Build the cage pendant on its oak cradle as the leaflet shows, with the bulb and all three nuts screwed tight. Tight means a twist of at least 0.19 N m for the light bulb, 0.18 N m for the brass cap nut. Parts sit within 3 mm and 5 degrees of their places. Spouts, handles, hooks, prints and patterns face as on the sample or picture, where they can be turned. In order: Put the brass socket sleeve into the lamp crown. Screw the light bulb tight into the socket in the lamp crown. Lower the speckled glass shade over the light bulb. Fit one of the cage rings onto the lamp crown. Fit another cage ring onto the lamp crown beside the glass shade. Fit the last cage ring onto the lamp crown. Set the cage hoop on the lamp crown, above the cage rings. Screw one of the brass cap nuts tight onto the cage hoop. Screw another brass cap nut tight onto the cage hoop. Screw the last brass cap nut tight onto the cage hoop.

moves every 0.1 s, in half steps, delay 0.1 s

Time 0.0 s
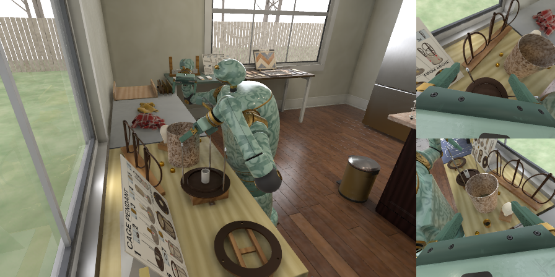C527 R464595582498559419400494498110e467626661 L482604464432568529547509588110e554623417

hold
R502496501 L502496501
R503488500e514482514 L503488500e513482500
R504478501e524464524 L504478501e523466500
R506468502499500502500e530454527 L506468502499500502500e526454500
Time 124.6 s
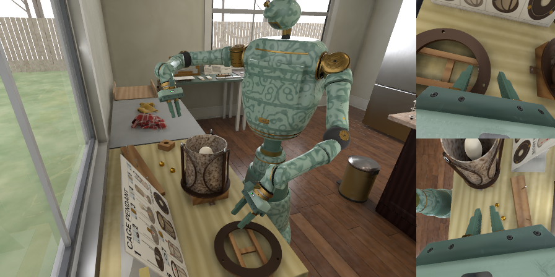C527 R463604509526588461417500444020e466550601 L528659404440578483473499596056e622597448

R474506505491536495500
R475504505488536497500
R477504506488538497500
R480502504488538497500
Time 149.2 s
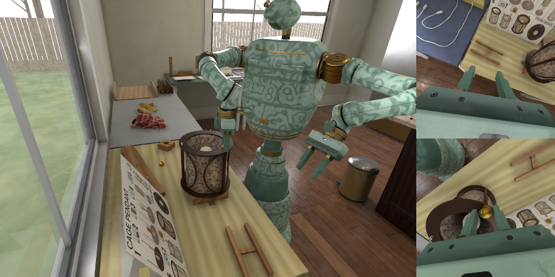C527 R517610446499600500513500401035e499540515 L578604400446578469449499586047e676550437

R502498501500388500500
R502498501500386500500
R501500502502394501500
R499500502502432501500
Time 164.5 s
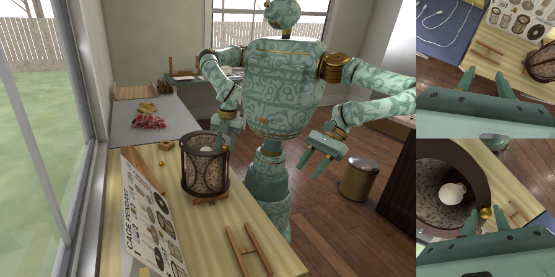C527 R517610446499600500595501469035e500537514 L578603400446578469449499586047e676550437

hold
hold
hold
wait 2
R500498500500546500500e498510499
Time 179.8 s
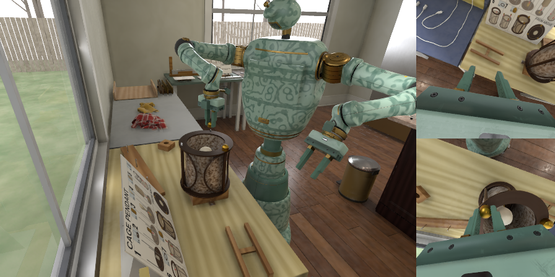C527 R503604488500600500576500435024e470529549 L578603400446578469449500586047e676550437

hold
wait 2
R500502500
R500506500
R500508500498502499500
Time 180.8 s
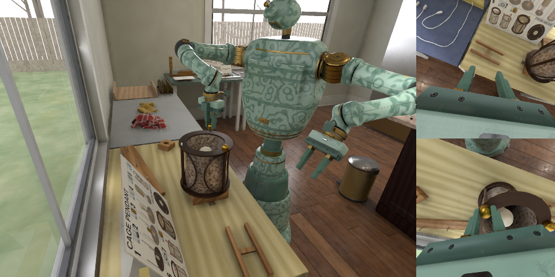C527 R503607488500600500576500435024e470531549 L578603400446578469449500586047e676550437

R502510501
R502510501
R499510502
R499508502
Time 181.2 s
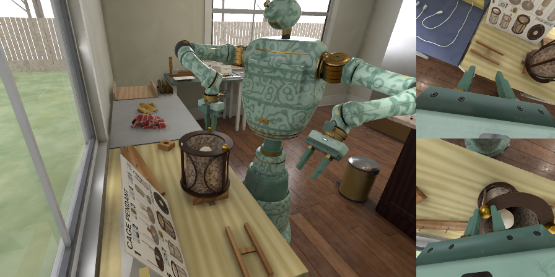C527 R503609488500600500576500435024e470532548 L578603400446578469449499586047e676550437

R499498502
hold
hold
hold
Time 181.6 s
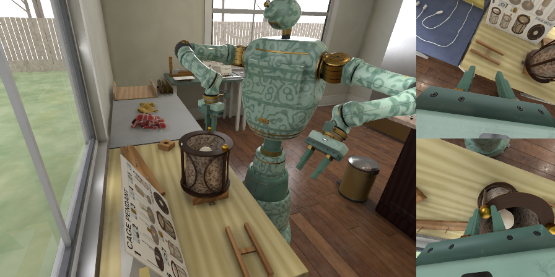C527 R503610488500600500576500435024e470533549 L578604400446578469449499586047e676550437

hold
hold
R499500502500544500500
R499500502500588500500
R499500502500610500500
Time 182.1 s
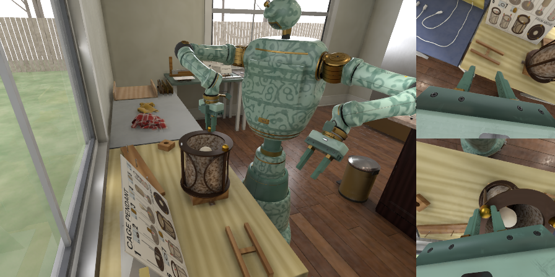C527 R503610488500600500553500415024e470534549 L578603400446578469449499586047e676550437

R500500500500610500500
R500500500500610500500
R500500500500610500500
R500500500500610500500
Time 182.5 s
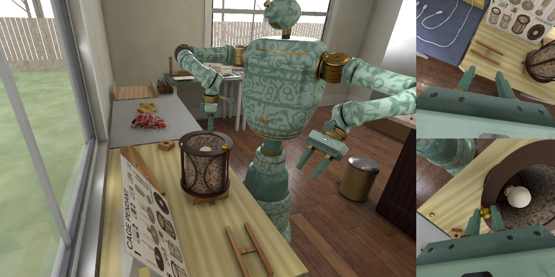C527 R503610488500600500486500401024e469537549 L578603400446578469449500586047e676550437

R500500500500610500500
R498500501500610500500
R498500501500610500500
R498500499500610500500
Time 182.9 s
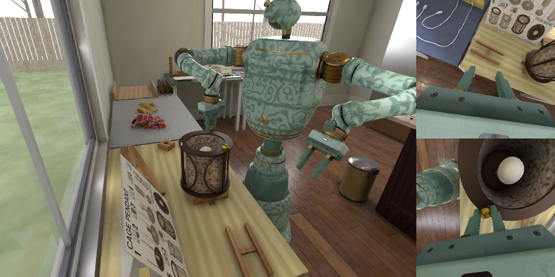C527 R503610488499600500419499441024e469541550 L578603400446578469449499586047e676550437

R500500500500610500500e498530506
R500500500500608500500
R500500500500610500500
R500500500500610500500
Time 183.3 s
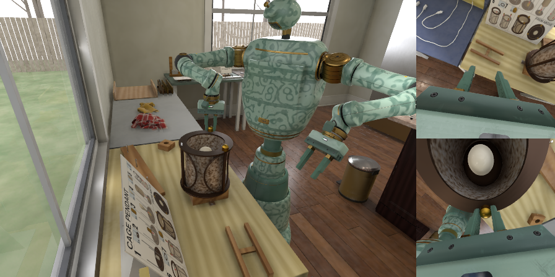C527 R503610488499600500404499526024e469548551 L578603400446578469449499586047e676550437

R500500500500610500500
R500500500500610500500
R499500502500610500500
R499500502500608500500
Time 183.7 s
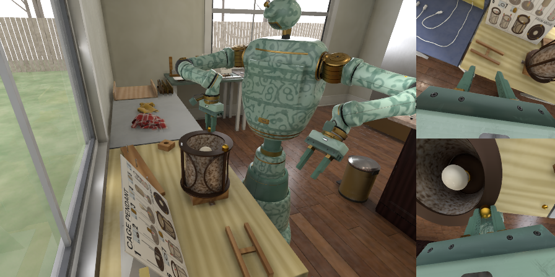C527 R503610488500600501444499583024e469552551 L578603400446578469449499586047e676550437

R499500502500608500500e508536502
R500500500500610500500
R500500500500610500500
R500500500500610500500e504518501
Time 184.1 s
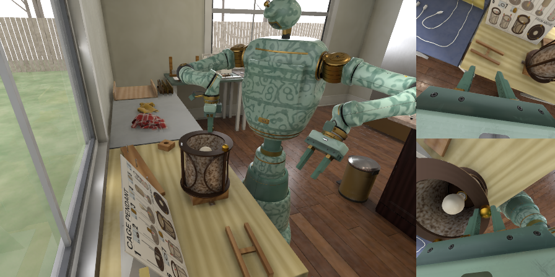C527 R503610488500600501520499598024e471559552 L578603400446578469449499586047e676549437

R499500502500608500500
R499500502500608500500e502506501
R499500502500610500500
R499500502500610500500
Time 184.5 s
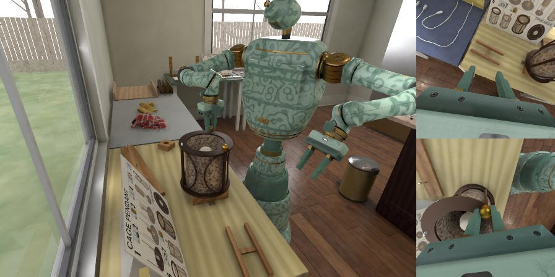C527 R503610488500600500584500554024e472563552 L578603400446578469449499586047e676549437

R499500502500604500500
R500500500500578500500
R500500500500548500512
R500500500500522500500
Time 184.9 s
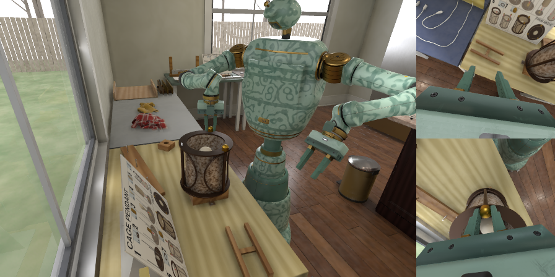C527 R503610488500600500600500493024e473567552 L578603400446578469449499586047e676549437

hold
hold
hold
hold
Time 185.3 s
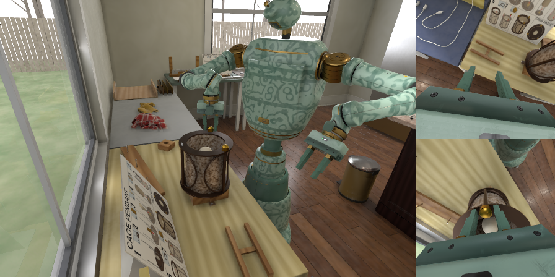C527 R503610488500600500599500487036e473568552 L578603400446578469449499586047e676549437

R501500502500492500500
R501500502500454500500
R499498502500412500500
R498498499500390500500
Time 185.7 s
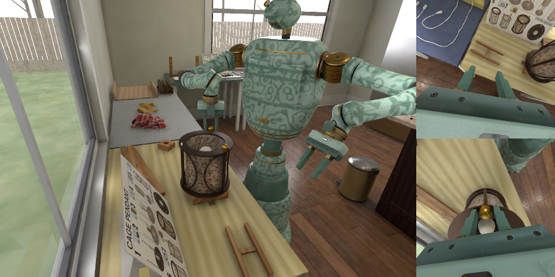C527 R503610488500600500600500508036e473567552 L578603400446578469449499586047e676549437

R500498500500384500500
R502500501500386500500
R501500502500386500500
R499498502500386500500
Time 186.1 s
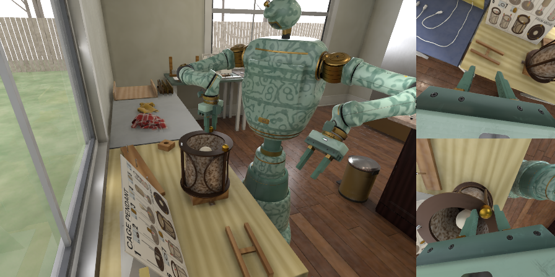C527 R503610488500600501561499579036e471560552 L578603400446578469449499586047e676549437

R500498500500384500500
R500498500500386500500
R500498500500386500500
R500498500498386499500
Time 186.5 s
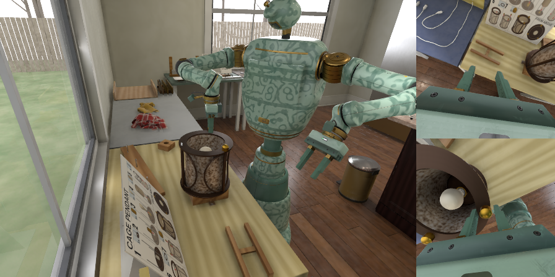C527 R503610488499600501481499598036e470553551 L578603400446578469449499586047e676549437

R500500500498386499500
R499500502500386500500
R501498502500388500500
R502498501500386500500
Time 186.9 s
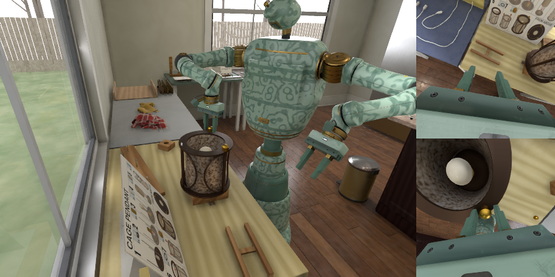C527 R503610488499600500415499552036e469547551 L578603400446578469449500586047e676549437

R500500500500386500500
R500498500500386500500
R500498500500384500500
R502498501500386500500
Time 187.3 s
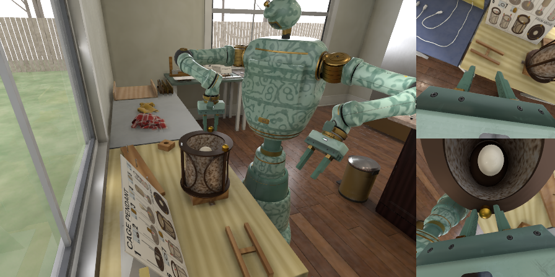C527 R503610488499600500404499472036e469541550 L578603400446578469449500586047e676549437

R499500502500386500500
R499500502500386500500
R499500502500384500500
R502498501501386498500
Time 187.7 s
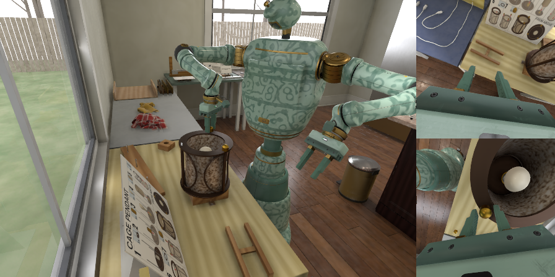C527 R503610488500600500456499410036e469536549 L578603400446578469449500586047e676549437

R502498501501386498500
R500498500500386500500
R500498500499384502500
R499498502500386500500
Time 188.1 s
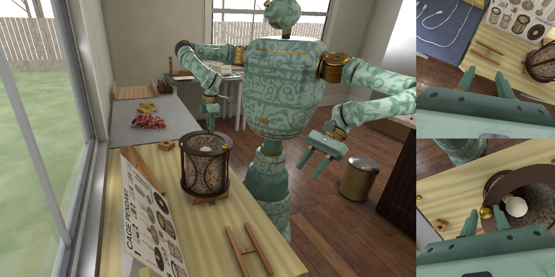C527 R503610488500600500538500407036e470532548 L578603400446578469449499586047e676549437

R499500502502388501500
R500500500500384500500
R502500501500392500500
R501498502500432500500
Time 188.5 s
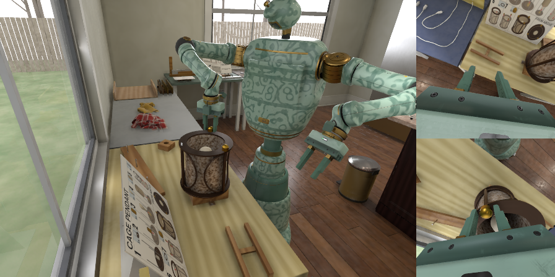C527 R503610488500600500594500465036e471528547 L578603400446578469449499586047e676549437

R499498502500474500500
R500498500500496500500
R500498500500500500464
hold
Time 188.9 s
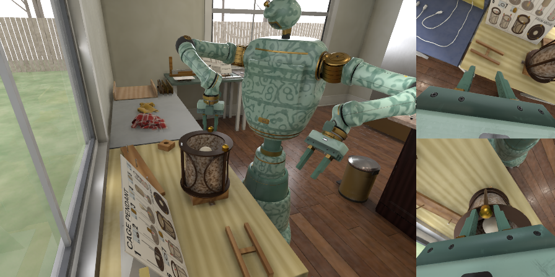C527 R503610488500600500599500485036e472527547 L578603400446578469449500586047e676549437

hold
hold
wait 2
R499500502500546500500
R499500502500590500500
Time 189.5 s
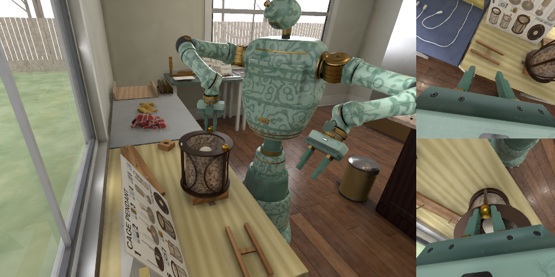C527 R503610488500600500599500485024e472527547 L578603400446578469449499586047e676549437

R499500502500608500500
R499500502500608500500
R499500502500610500500
R499500502500610500500
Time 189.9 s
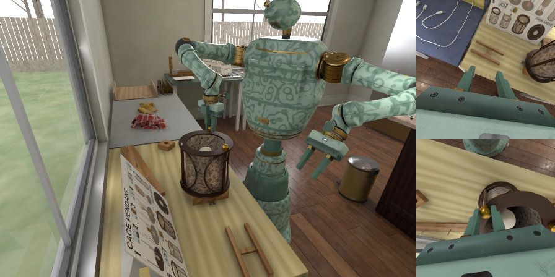C527 R503610488500600500557500418024e471531548 L578603400446578469449499586047e676549437

R499500502500610500500
R499500502500610500500e494528507
R499500502500610500500
R501500502500610500500
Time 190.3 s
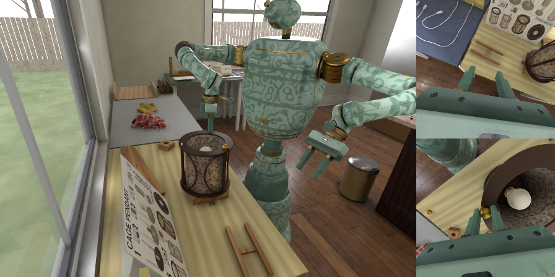C527 R503610488500600500492500400024e470534549 L578603400446578469449499586047e676550437

R501500502500610500500
R501500502500608500500
R501500502500610500500
R501500502500610500500
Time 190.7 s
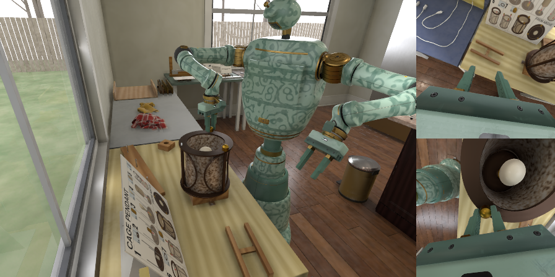C527 R503610488500600500423500437024e469539550 L578603400446578469449499586047e676550437

R501500502500608500500
R501500502500610500500
R501500502500610500500
R501500502500608500500
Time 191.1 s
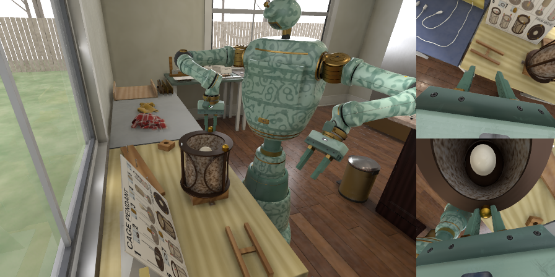C527 R503610488500600500401500512024e469543550 L578603400446578469449499586047e676550437

R501500502500608500500
R501500502500610500500
R501500502500608500500
R501500502500608500500
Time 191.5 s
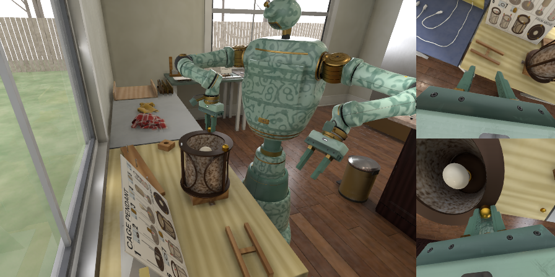C527 R503610488499600500439499579024e469549551 L578603400446578469449499586047e676550437

R501500502500610500500
R501500502500608500500
R502500501500610500500
R500500500500610500500
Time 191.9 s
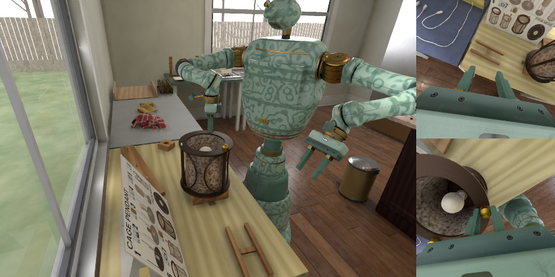C527 R503610488499600501513500599024e470554551 L578603400446578469449499586047e676550437

R499500502500610500500
R499500502500610500500
R499500502500610500500
R499500502500606500500e510534501
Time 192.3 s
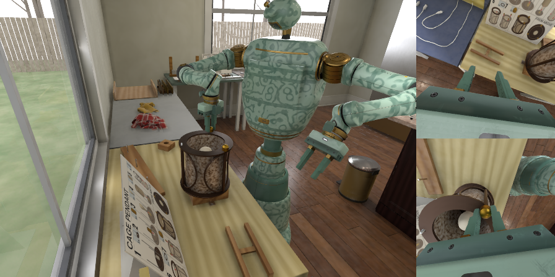C527 R503610488500600501586500551024e471562552 L578603400446578469449499586047e676550437

R499500502500578500500
R499500502500548500511
R499500502499522502500
hold
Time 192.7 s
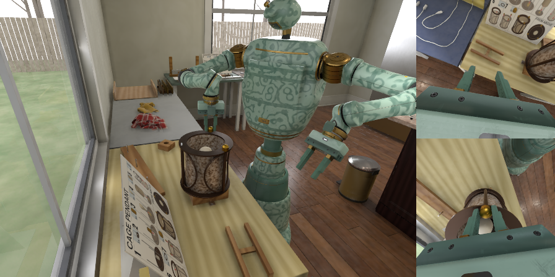C527 R503610488500600501600500505035e472566552 L578603400446578469449499586047e676550437

R502500501500500500500
R502500499500492500500
R500498500500454500500
R500498500500412500500
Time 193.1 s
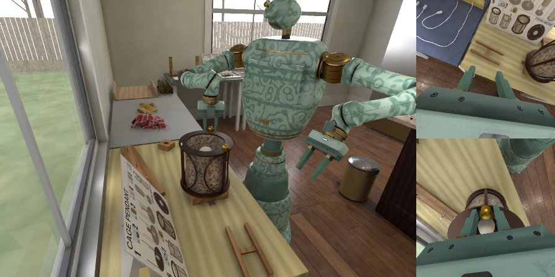C527 R503610488499600500600501504035e472566552 L578603400446578469449499586047e676550437

R500498500500390500500
R500500500500386500500
R499498502500386500500
R499498502500386500500
